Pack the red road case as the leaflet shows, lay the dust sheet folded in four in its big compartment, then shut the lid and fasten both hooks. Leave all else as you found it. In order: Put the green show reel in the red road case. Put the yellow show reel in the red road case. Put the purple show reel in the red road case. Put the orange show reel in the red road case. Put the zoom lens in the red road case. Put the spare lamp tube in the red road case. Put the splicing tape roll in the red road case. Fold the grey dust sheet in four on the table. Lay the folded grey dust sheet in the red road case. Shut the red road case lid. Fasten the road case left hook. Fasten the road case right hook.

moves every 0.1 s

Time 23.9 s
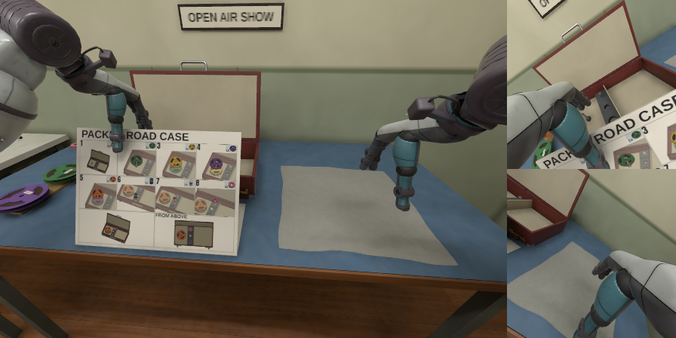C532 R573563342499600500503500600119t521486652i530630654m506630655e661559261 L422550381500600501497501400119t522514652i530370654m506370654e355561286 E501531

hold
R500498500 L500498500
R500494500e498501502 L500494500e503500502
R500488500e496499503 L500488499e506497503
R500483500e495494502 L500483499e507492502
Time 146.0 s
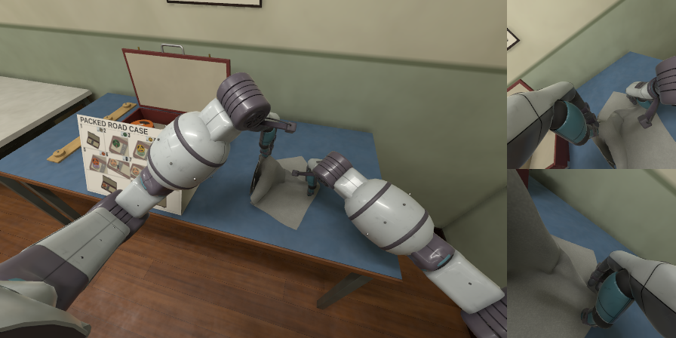C548 R559662377500600501522499598050t521520653i530590655m506590654e624620259 L512606369501600502468502405000t524452653i531441654m511438655e414620319 E515548

Ri500495500m500495500
Ri500495500m500495500
Rt501506500i500495500m500495500
Ri500495500m500495500
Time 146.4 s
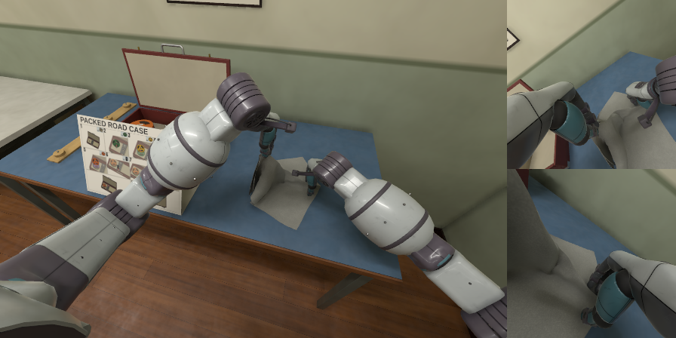C548 R559662377500600501522499598043t521521653i530584655m506584654e624620259 L512606369501600502468502405000t524452653i531441654m511438655e414620319 E515548

Rt501506500i500495500m500495500
Rt501507500i500495500m500495500
Ri500495500m500495500
Rt501508500i500495500m500495500
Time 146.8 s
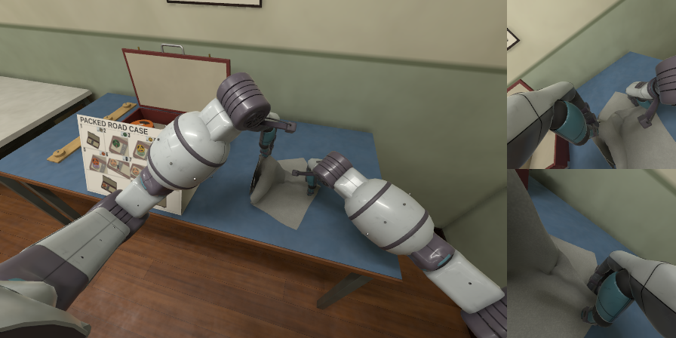C548 R559661377500600501522499598035t521523653i530578655m506578654e624620259 L512606369501600502468502405000t524452653i531441654m511438655e414620319 E515548

Rt501508500i500495500m500495500
Rt501509500i500495500m500495500
Rt500509500i500494500m500495500
Rt500510499i500494500m500495500
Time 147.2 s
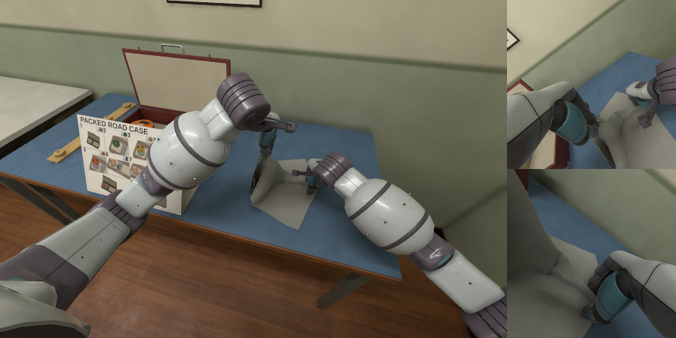C548 R559661377500600501522499598025t521527654i530572655m506572654e624620259 L512606369501600502468502405000t524452653i531441654m511438655e414620319 E515548

Rt500511499i500494500m500495500
Rt501510499i500494500m500495500
Rt501508500i500494500m500495500
Rt501508500i500493499m500495500
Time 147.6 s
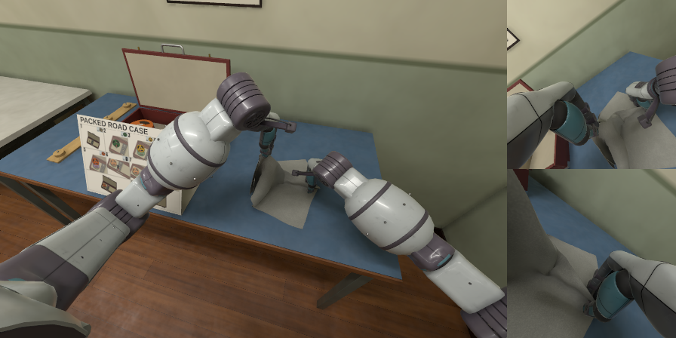C548 R559661377500600502522499598012t521534654i530566655m506566655e624620259 L512606369501600502468502405000t524452653i531441654m511438655e414620319 E515548

Rt501508500m500495500
Rt501510499
Rt500511499
Rt500511499
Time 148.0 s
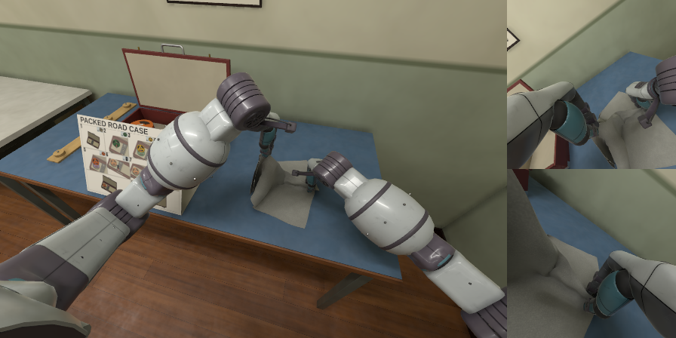C548 R559661377500600502522498598002t521539654i530561654m506561655e624620259 L512606369501600502468502405000t524452653i531441654m511438655e414620319 E515548

Rt500510499
R502497500t501511499
R503488499t501508498
R503478499t502517495i499491497m500495498
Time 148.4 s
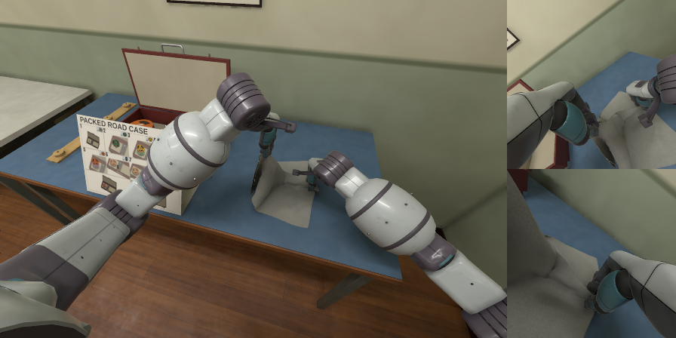C548 R559659377500600502522498598000t521543655i531563655m506562655e624619258 L512606369501600502468502405000t524452653i531441654m511438655e414620319 E515548

R503474498t503530489i498482492m501490495
R503474497t505541481i497474487m501486492e508490504
R503477498e507490504
R501485499
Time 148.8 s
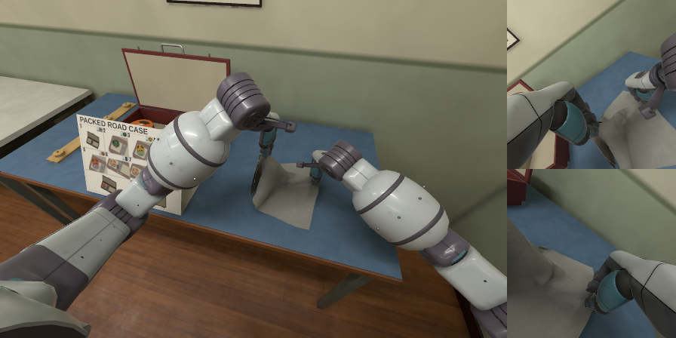C548 R561649376500600503522497597000t521545654i531563655m505559654e627616260 L512606369501600502468502405000t524452653i531441654m511438655e414620319 E515548

R500494500t505539482m502490494
hold
R500500500
hold
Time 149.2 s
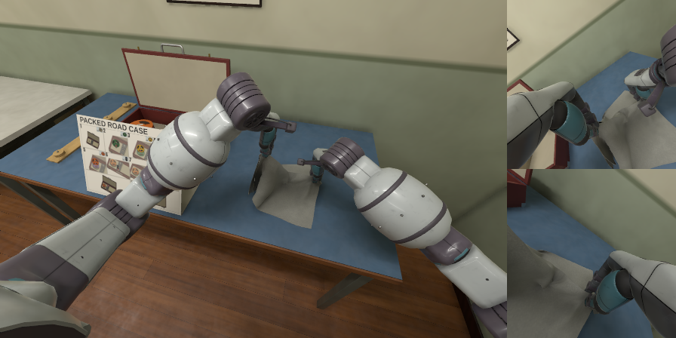C548 R561648376500600502522498598000t522546654i531563655m504558653e627615260 L512606369501600502468502405000t524452653i531441654m511438655e414620319 E515548

hold
hold
R499500501
hold
hold
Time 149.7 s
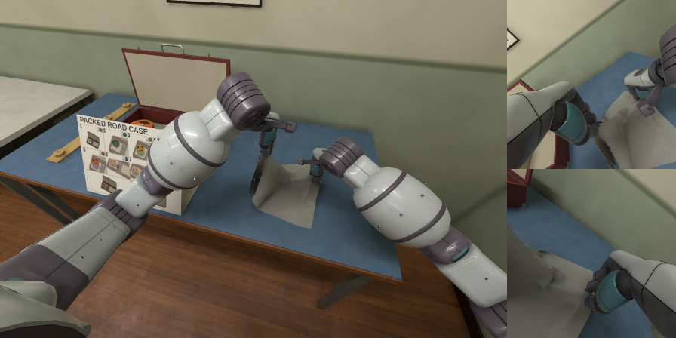C548 R560647376500600502522498598000t521546654i531563655m504558653e627615261 L512606369501600502468502405000t524452653i531441654m511438655e414620319 E515548

hold
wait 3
R504487494500501500500
R508474489500502500500
R510464486500502500500
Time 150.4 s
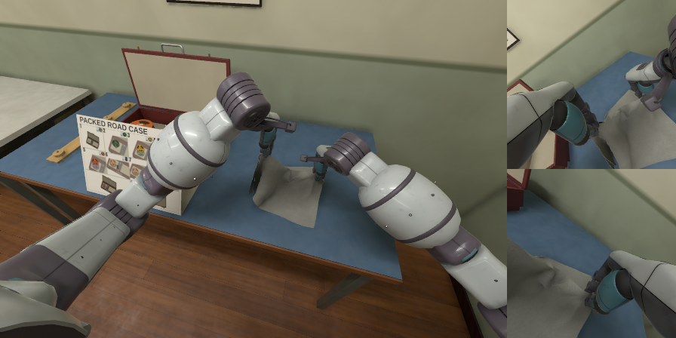C548 R562641373500600503524497597000t521546654i531563655m504558653e628614260 L512606369501600502468502405000t524452653i531441654m511438655e414620319 E515548

R510465484500503500500e513487498
R510464485500503500500e513486499
R510465485499503500500e512486500
R510464485499503500500e511486501
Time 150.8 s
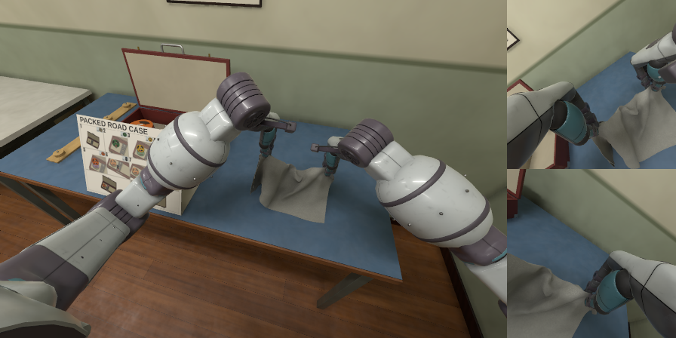C548 R567626367500600503528497596000t521546654i531563655m504558653e634609259 L512606369501600502468502405000t524452653i531441654m511438655e414620319 E515548

R511464485499503500500
R513466484499503500500
R516469482499503500500
R518474480
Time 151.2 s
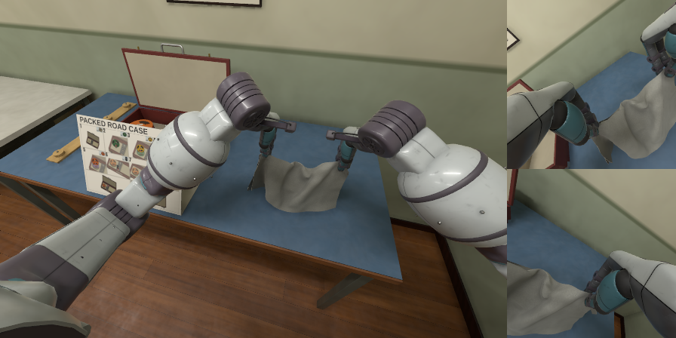C548 R572613360500600503531497595000t521546654i531563655m504558653e638603258 L512606369501600502468502405000t524452653i531441654m511438655e414620319 E515548

R520480480
R521486480
R523490479
R524493479e520487472
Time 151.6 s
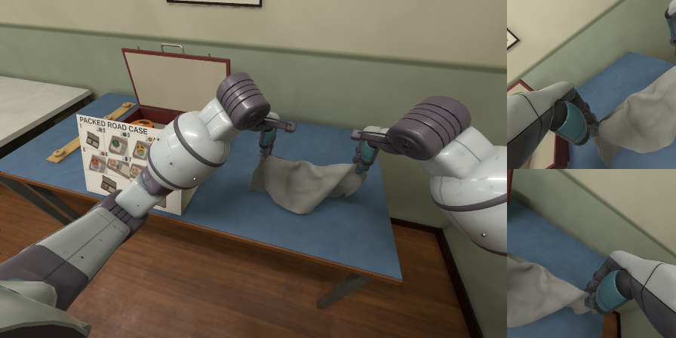C548 R581607351501600503532497595000t521546654i531563655m504558653e645599249 L512606369501600502468502405000t524452653i531441654m511438655e414620319 E515548

R525495479e520486470
R524496480e519487470
R521497482e516489472
R513497489
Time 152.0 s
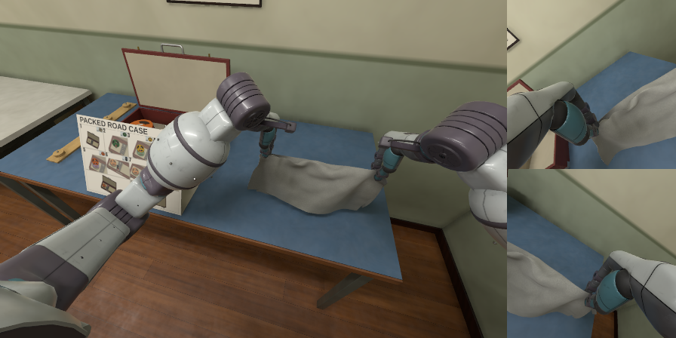C548 R590606344501600503532497595000t521546654i531563655m504558653e652594238 L512606369501600502468502405000t524452653i531441654m511438655e414620319 E515548

hold
R500501500
hold
hold
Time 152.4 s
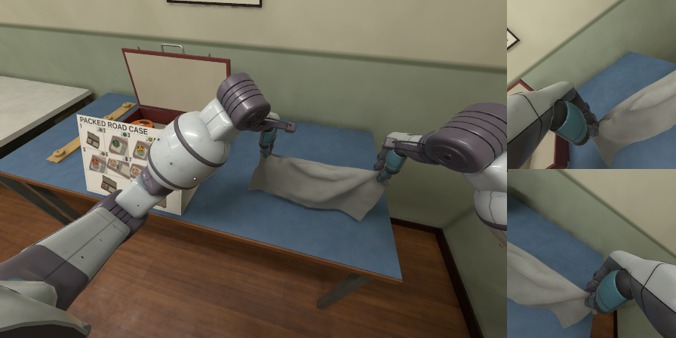C548 R590606343501600502532498595000t521546654i531563655m504558653e653593236 L512606369501600502468502405000t524452653i531441654m511438655e414620318 E515548

hold
hold
hold
hold
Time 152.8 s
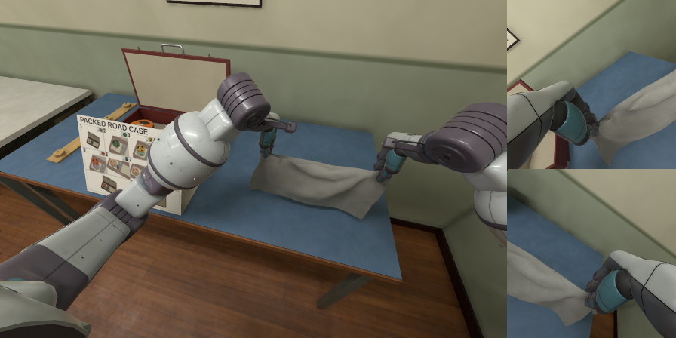C548 R590606343501600502532498595000t521546654i531563655m504558653e653593236 L512606369501600502468502405000t524452653i531441654m511438655e414620319 E515548

R501515505 L502514504
R503529510 L504529509
R504538515 L506538514
R506534519 L506534520
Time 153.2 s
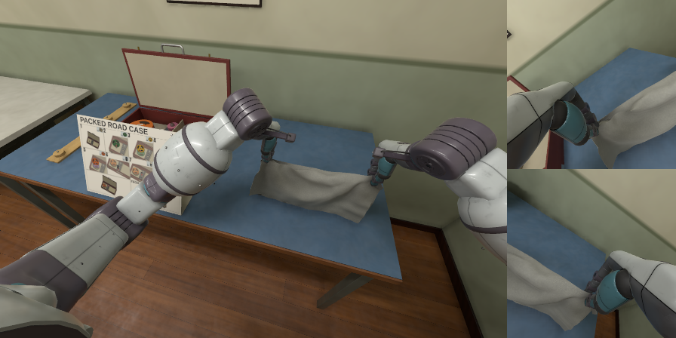C548 R592617348500600502532498595000t521546654i531563655m504558653e652597235 L514617374501600502468502405000t524452653i531441654m511438655e413623316 E515548

R508531523 L507531524e500504496
R509529526 L508529527
R510527529 L508527529
R510527529e492508509 L509527530
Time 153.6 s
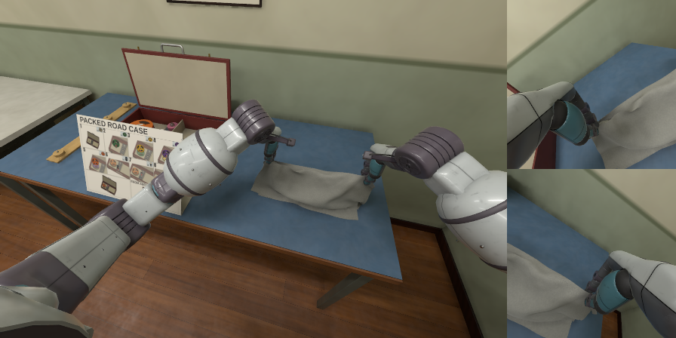C548 R595628358500600501532499595000t521546654i531563655m504558653e648602237 L517628384500600501468501405000t524452653i531441654m511438655e414624314 E515548

R511527529e492507510 L509526530
R511526529e491508510 L508526529
R510527528e490510511 L508527529
R510527528e489509511 L508527530
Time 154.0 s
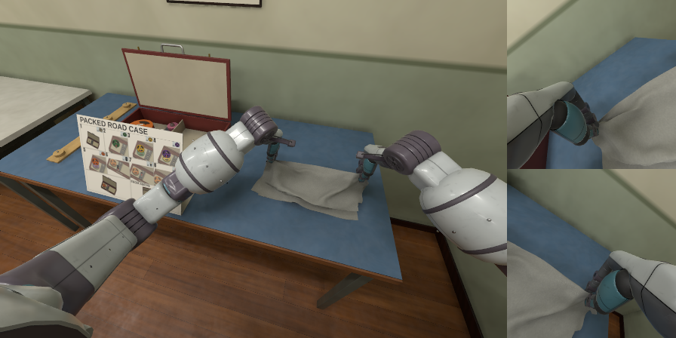C548 R600639370500600501532499595000t521546654i531563655m504558653e644605242 L521639396500600501468501405000t524452653i531441654m511438655e418625315 E515548

R511527529e489509512 L508527530
R511526529e488508513 L508526530
R510527528e488509514 L509527529
R511526528e488508515 L509525529
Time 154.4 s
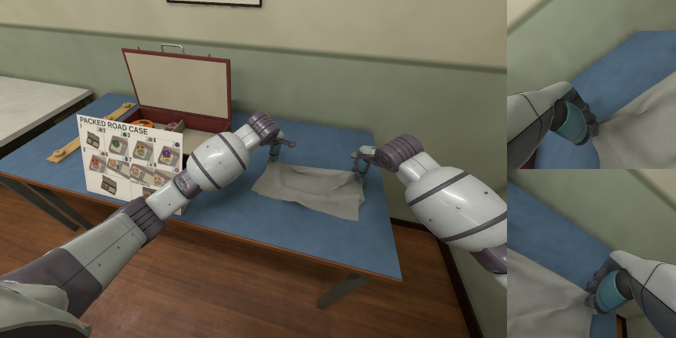C548 R604650382500600501532499595000t521546654i531563655m504558653e640608248 L525650408500600501468501405000t524452653i531441654m511438655e424625317 E515548

R510523526e488506514 L507523527
R508520522e489505512 L506520522
R504511514 L504511514
hold
